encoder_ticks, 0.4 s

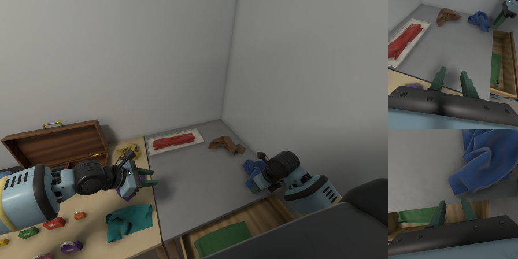R joints 2 36 5 119 39 -100 6, 339 -388 877, 19 4 -98, 14 -99 -1, 36. L joints 82 40 -96 107 77 -31 -14, 452 30 978, 25 -70 -67, -97 -22 -13, 36. Torso joints 519. Base. Head -17 37. Camera 92 -26 1457, 76 -24 -60, -30 -96 0
2073,2462,2100,3405,2491,907,2117,36,2980,2506,957,3264,2924,1700,1892,36,519,0,0,2048,1852,2471

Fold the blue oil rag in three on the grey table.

2092,2466,2099,3371,2499,924,2095,36,2930,2519,1051,3149,3253,1688,1404,36,519,0,0,2048,1852,2471
